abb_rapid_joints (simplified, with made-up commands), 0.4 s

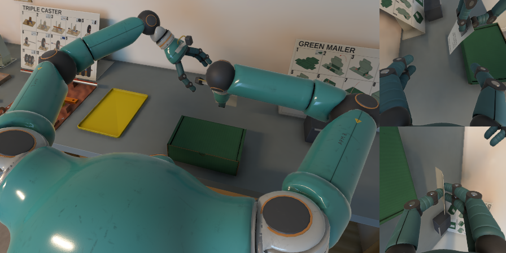R joints 95 49 -67 118 51 -92 88, 534 -73 1059, 70 -1 -71, 71 -1 70, 0, tips 0 -6 144, 12 7 146, -12 7 146. L joints 91 47 -58 69 116 -68 23, 599 33 1076, 9 -71 -70, -95 14 -26, 111, tips 0 65 146, 12 -64 146, -12 -63 147. Torso joints 471. Base. Camera -156 -138 1551, 71 19 -68, 27 -96 2
T_ROB_R: MoveAbsJ [95.1,49.4,-66.9,118.0,50.8,-92.0,87.7], v10, fine, tool0;
T_ROB_R: g_MoveTo 0.0;
T_ROB_R: Set_thumb [0.0,-5.9,144.4];
T_ROB_R: Set_index [11.5,7.2,146.2];
T_ROB_R: Set_middle [-11.5,6.8,146.3];
T_ROB_L: MoveAbsJ [90.8,47.4,-57.9,69.5,116.5,-67.6,22.7], v10, fine, tool0;
T_ROB_L: g_MoveTo 110.7;
T_ROB_L: Set_thumb [0.0,64.6,145.7];
T_ROB_L: Set_index [11.5,-63.8,146.2];
T_ROB_L: Set_middle [-11.5,-62.6,146.5];
Set_torso [471.3];
Set_base [0.0,0.0,0.0];

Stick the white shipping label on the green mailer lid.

T_ROB_R: MoveAbsJ [95.4,49.4,-66.8,119.1,50.9,-92.8,88.5], v20, fine, tool0;
T_ROB_R: Set_thumb [0.0,1.4,141.2];
T_ROB_R: Set_index [11.5,-1.0,142.6];
T_ROB_R: Set_middle [-11.5,-1.0,142.8];
T_ROB_L: MoveAbsJ [90.6,48.6,-57.7,71.7,116.3,-67.0,23.7], v30, fine, tool0;
T_ROB_L: g_MoveTo 111.0;
T_ROB_L: Set_thumb [0.0,64.9,145.8];
T_ROB_L: Set_index [11.5,-63.7,146.3];
T_ROB_L: Set_middle [-11.5,-62.7,146.4];
Set_base [-11.6,2.1,0.0];
